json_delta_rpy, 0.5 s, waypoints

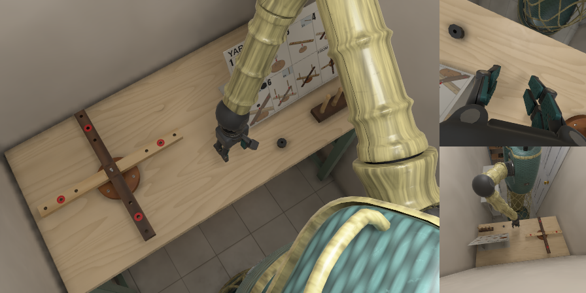R 531 -205 925, 1 0 -100, 4 100 0, 58. Base. Camera 164 101 2116, 31 -22 -93, -62 -78 -2

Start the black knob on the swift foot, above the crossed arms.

{"arm": {"position": {"x": -61.2, "y": -154.9, "z": -39.2}, "rotation": {"roll": -0.4, "pitch": 0.0, "yaw": 1.3}}}
